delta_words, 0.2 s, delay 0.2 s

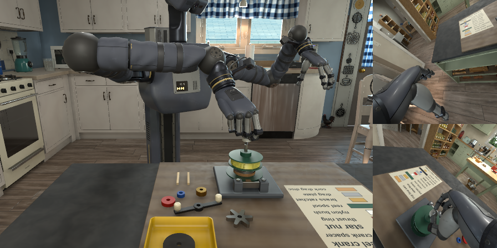R 150 215 595, 16 98 6, 37 0 -93, 8, tips 18 30 107, 19 61 109, 6 45 63, -10 43 56, -22 42 51. L 498 132 1004, 0 100 0, -51 0 86, 96, tips 15 12 123, 21 -106 124, 4 -106 125, -13 -107 122, -28 -104 102. Base. Camera 344, 0 28 96, 100 0 0

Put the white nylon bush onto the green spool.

R down 27 tipaway 0 close 8t500505497i500494497m500499500r500499500l500500500 L right 0 B500500500
